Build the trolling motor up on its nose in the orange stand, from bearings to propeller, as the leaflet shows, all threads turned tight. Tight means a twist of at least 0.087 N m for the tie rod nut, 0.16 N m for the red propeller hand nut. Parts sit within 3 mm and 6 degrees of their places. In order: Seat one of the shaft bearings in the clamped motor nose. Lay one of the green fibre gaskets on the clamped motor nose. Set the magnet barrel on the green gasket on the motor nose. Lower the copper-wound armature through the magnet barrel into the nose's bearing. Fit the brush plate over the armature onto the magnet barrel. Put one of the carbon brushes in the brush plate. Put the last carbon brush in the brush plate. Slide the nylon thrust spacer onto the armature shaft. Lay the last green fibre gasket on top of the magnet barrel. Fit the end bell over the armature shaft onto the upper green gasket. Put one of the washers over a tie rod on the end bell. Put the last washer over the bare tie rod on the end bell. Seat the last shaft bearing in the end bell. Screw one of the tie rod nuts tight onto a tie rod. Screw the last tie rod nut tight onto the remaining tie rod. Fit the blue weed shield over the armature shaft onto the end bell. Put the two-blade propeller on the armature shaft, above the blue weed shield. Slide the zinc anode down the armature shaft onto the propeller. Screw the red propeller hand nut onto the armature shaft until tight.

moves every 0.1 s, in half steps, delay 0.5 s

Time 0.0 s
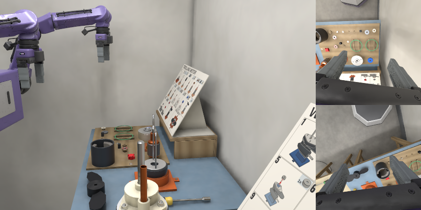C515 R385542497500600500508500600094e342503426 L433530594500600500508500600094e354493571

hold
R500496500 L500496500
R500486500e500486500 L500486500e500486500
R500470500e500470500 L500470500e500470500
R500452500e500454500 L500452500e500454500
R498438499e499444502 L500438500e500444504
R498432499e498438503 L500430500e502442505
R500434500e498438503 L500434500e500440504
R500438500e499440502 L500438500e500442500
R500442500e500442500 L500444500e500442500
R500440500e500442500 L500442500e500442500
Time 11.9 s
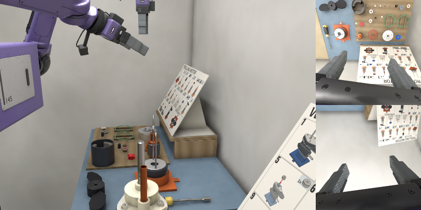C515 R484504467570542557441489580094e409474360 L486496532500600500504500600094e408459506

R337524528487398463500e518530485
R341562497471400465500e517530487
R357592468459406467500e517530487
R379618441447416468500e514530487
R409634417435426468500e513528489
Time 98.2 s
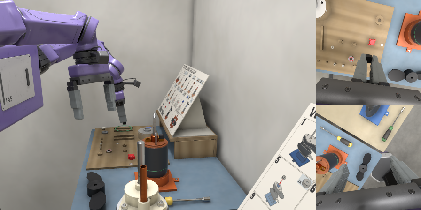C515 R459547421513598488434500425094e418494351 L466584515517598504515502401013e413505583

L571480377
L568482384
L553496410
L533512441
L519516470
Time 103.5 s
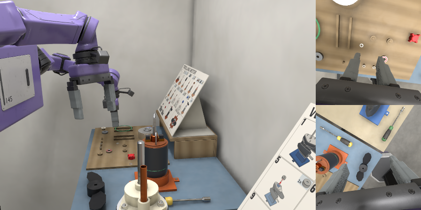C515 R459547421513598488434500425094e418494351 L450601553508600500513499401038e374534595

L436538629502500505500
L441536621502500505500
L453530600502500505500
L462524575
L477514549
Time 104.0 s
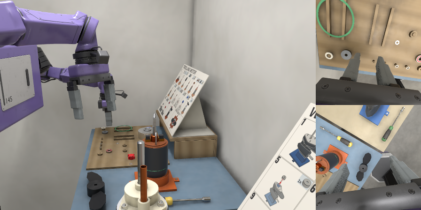C515 R459547421513598488434500425094e418494351 L437610581504600500514499401038e351542588

L486506529
hold
L497500505
hold
hold
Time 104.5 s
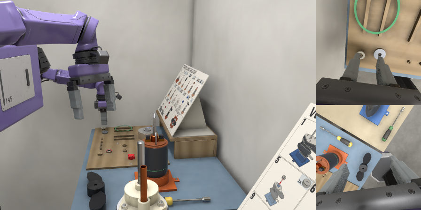C515 R459547421513598488434500425094e418494351 L427615601501600499514499401038e347542586

hold
L498516499
L498530499
L499542497
L499544497
L499532497
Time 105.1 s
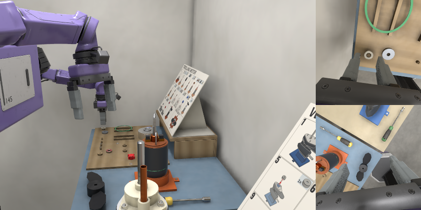C515 R459547421513598488434500425094e418494351 L426616604500600500514500401038e346542586

hold
hold
L498502499500498500492
L500500500
L500500500500500500492
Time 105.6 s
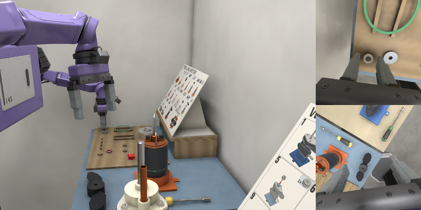C515 R459547421513598488434500425094e418494351 L426622604500600500514500401038e347543586

hold
L500500500500500500492
hold
L500500500500500500492
hold
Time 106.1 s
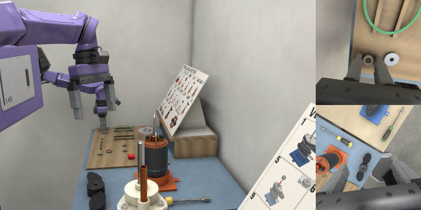C515 R459547421513598488434500425094e418494351 L425624604500600500514500401024e347544586

hold
L501486494
L506470485
L522454457
L538442429
L550436404
L556434392
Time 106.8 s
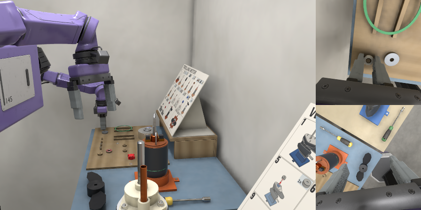C515 R459547421513598488434500425094e418494351 L425624604500600500514500401023e347544586

L558432386
L560432385
L559432384
L560432382
L560430382
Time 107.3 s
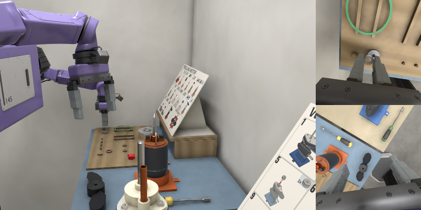C515 R459547421513598488434500425094e418494351 L432613591500600500514500401023e350541588

L560430382
L559430384
L560432385
L560432385
L561430383
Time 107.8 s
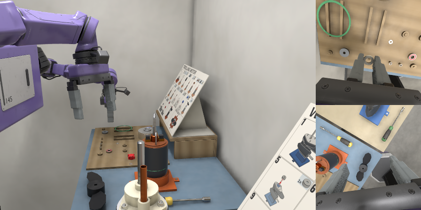C515 R459547421513598488434500425094e418494351 L443601570500600501514501401023e360538592

L560430382
L560430382
L560430382
L562432381
L562432381
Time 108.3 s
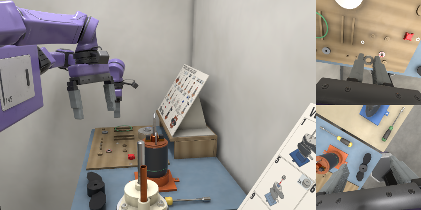C515 R459547421513598488434500425094e418494351 L454588548500600501514501401023e383527595

L562432381
L561430380
L561430380
L561430380
L562432381
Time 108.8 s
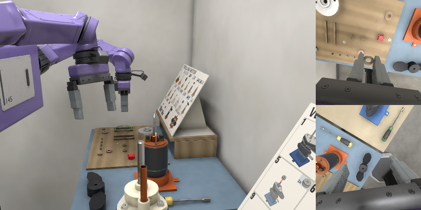C515 R459547421513598488434500425094e418494351 L467573523500600501514501401023e412505584

L564442378
L565456376
L566484374
L563508380
L551522402
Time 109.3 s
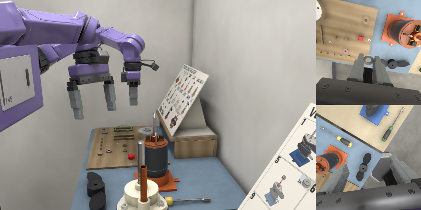C515 R459547421513598488434500425094e418494351 L478561503499600501514501401023e425497570

L539522428
L524514458
L515508478
hold
hold
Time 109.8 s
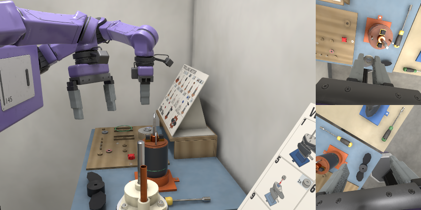C515 R459547421513598488434500425094e418494351 L490556479499600501514501401023e438493547

hold
hold
hold
L511504501
L517510503
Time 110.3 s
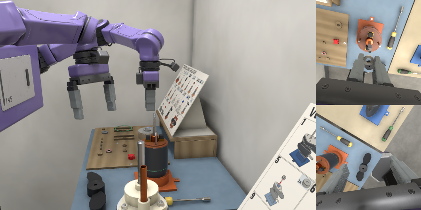C515 R459547421513598488434500425094e418494351 L494558472500600500514500401023e442495537

L521516503
L518520501
L511526501
L504530500
L502534501
L500536500
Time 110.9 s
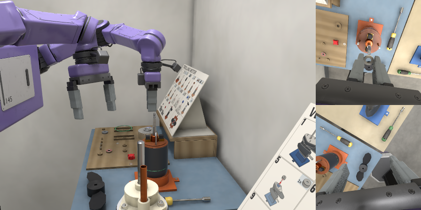C515 R459547421513598488434500425094e418494351 L496559472500600500514500401023e443496536

L500542500
L500546500
L500552500
L500556500
L498560499
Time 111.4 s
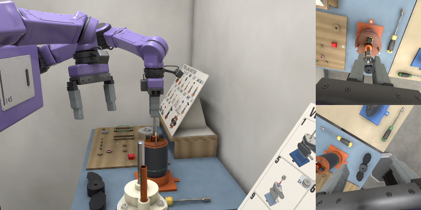C515 R459547421513598488434500425094e418494351 L497564472500600500514500401023e444498536

L498556499
L500546500
L500532500
L500518500
hold
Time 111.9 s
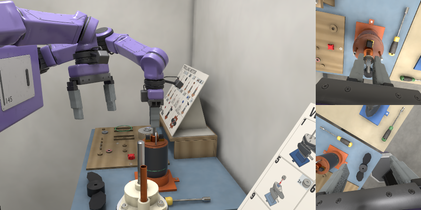C515 R459547421513598488434500425094e418494351 L497574472500600500514500401023e445503536

hold
L500502500500500500510
L500502500500500500509
hold
hold
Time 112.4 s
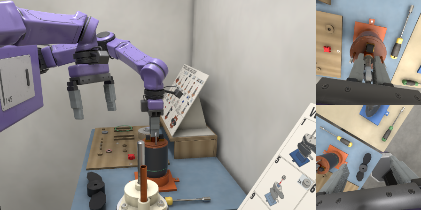C515 R459547421513598488434500425094e418494351 L497581472500600500514500401023e446507536

L500496500
L500482500
L500464500
L500430500
L500400500
L500378500499500497500
